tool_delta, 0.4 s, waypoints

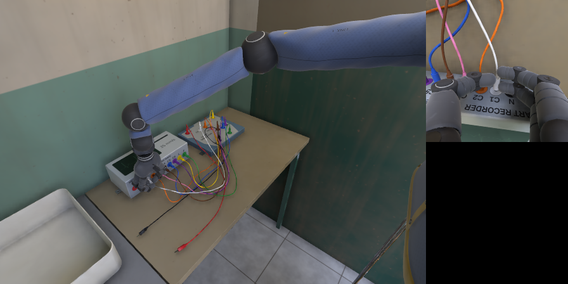R -273 734 693, -8 98 17, -65 8 -76, 2, tips 0 -13 159, 15 9 160, -15 13 161. Base. Camera 778, -1 60 80, 100 2 0

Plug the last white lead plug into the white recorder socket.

R495500500500500500498t500511494i500492495m500489495 B500500500
